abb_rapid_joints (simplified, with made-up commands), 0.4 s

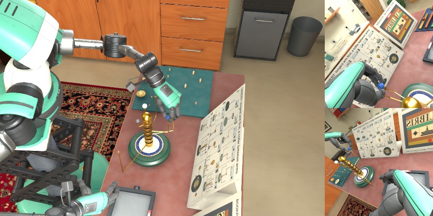R joints 107 134 -106 128 -45 59 -172, 296 -336 923, -9 88 -48, 96 -5 -27, 96, tips 15 -12 123, 21 106 124, 4 106 125, -13 107 122, -28 104 102. L joints 86 10 -61 88 56 -81 23, 548 -111 975, 1 1 -100, -72 70 0, 10, tips 15 -34 124, 24 -59 126, 6 -59 125, -10 -42 56, -22 -42 51. Torso joints 189. Base. Camera 493 -870 1869, 3 67 -74, 100 -7 -2
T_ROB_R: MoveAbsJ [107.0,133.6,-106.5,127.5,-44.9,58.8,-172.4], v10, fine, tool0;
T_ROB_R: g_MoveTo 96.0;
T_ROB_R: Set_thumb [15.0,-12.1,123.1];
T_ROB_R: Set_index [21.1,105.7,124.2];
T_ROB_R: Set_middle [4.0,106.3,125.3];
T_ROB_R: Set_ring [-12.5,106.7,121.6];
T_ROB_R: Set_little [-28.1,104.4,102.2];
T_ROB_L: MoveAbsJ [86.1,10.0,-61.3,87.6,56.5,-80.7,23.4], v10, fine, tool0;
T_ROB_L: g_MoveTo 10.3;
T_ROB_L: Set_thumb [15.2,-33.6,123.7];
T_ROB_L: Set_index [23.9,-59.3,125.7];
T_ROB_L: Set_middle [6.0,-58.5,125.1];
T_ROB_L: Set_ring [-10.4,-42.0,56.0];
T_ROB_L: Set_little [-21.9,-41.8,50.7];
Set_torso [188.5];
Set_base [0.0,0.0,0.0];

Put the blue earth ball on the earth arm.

T_ROB_R: Set_thumb [14.9,-12.0,123.1];
T_ROB_R: Set_index [21.1,105.6,124.3];
T_ROB_R: Set_ring [-12.6,106.7,121.6];
T_ROB_L: MoveAbsJ [85.5,10.1,-61.6,87.5,56.0,-80.1,23.3], v20, fine, tool0;
T_ROB_L: g_MoveTo 0.0;
T_ROB_L: Set_thumb [16.0,-45.0,120.0];
T_ROB_L: Set_index [22.3,-52.3,123.3];
T_ROB_L: Set_middle [6.4,-53.6,122.7];
T_ROB_L: Set_ring [-10.6,-42.2,55.9];
T_ROB_L: Set_little [-21.2,-41.0,51.3];
Set_base [0.0,0.1,0.0];
